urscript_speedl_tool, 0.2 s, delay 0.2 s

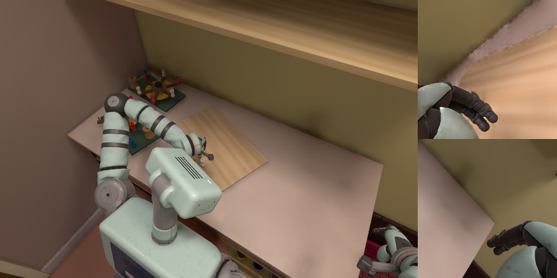R 361 588 126, -1 100 0, 53 0 84, 81, tips 13 -10 103, 18 89 104, 3 90 105. L -55 819 565, -1 100 1, -20 0 -98, 33, tips 13 -16 105, 20 -62 106, 5 -62 105. Base. Camera 919, -2 79 61, 100 3 0

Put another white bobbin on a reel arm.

speedl(in_tool([0.003, 0.000, -0.001, 0.00, 0.00, 0.00]), a=5) # right
rq_move(0) # right
set_thumb([0.000, 0.000, 0.000]) # right
set_index([0.000, 0.000, 0.000]) # right
set_middle([0.000, 0.000, 0.000]) # right
speedl(in_tool([-0.004, 0.002, 0.010, 0.01, -0.04, -0.01]), a=5) # left
rq_move(151) # left
set_thumb([0.000, 0.000, 0.000]) # left
set_index([0.000, 0.000, 0.000]) # left
set_middle([0.000, 0.000, 0.000]) # left
set_base([0.000, 0.000, 0.00])
